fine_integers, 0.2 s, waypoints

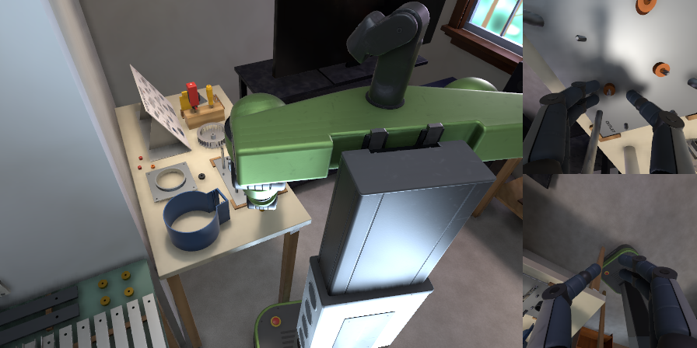R 482 -179 940, 0 0 -100, -56 -83 0, 24, tips 0 -21 146, 12 20 147, -12 20 147. L 631 180 831, 1 -5 -100, 25 97 -4, 38, tips 0 33 147, 12 -22 147, -12 -22 147. Base. Camera -462 300 1867, 70 -11 -71, -15 -99 1
48175,-17920,94014,29999,-9274,-40,2429,0,-2142,14567,1152,1994,14673,-1152,2000,14669,63115,17962,83061,3901,30993,-731,3786,0,3264,14714,1152,-2238,14651,-1151,-2226,14672,0,0,0

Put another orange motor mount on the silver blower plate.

48144,-17928,94035,29998,-9274,-28,2408,0,-2117,14561,1151,2004,14668,-1151,2010,14671,63112,17978,86383,3895,30989,-765,3252,0,2600,14559,1151,-2271,14646,-1152,-2273,14639,0,-1,-2
